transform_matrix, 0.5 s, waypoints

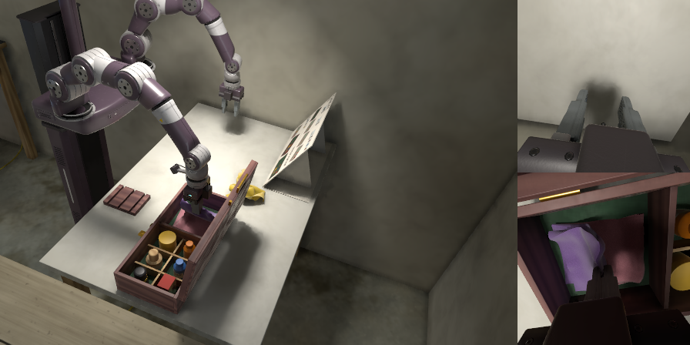R 558 -254 91, 1 0 -100, 1 -100 0, 2. L 436 290 133, 1 0 -100, -100 0 -1, 44. Base. Camera 972 -1059 1060, -20 73 -66, 93 35 11
right matrix: 1.000 0.006 0.007 0.558 0.006 -1.000 -0.003 -0.254 0.007 0.003 -1.000 0.091; gripper: 0.002
left matrix: 0.000 -1.000 0.008 0.436 -1.000 0.000 0.002 0.290 -0.002 -0.008 -1.000 0.133; gripper: 0.044
base: 0.000 0.000 0.000

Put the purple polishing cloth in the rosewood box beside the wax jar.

right matrix: 1.000 0.006 0.013 0.558 0.004 -0.994 0.107 -0.269 0.014 -0.107 -0.994 0.080; gripper: 0.000
left matrix: 0.000 -1.000 0.008 0.436 -1.000 0.000 0.002 0.289 -0.002 -0.008 -1.000 0.133
